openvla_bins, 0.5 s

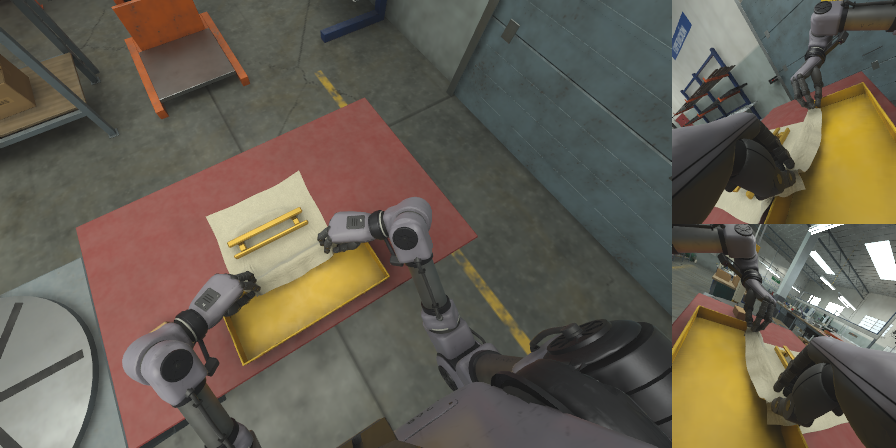R -11 62 670, -36 43 83, -93 -23 -28, 9, tips 15 34 125, 21 56 127, 5 58 126, -12 41 59, -27 39 54. L -198 159 631, 28 11 95, -41 91 1, 3, tips 15 -38 124, 21 -55 127, 5 -56 125, -12 -42 59, -27 -38 54. Base. Camera 711, 0 -36 -93

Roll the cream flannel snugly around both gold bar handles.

135 121 120 128 129 127 119 128 124 128 129 133 127 128 132 127 128 127 131 128 128 130 121 128 118 127 128 129 121 128 135 128 129 121 126 128 122 127 128 129 130 128 129 130 128 128 128
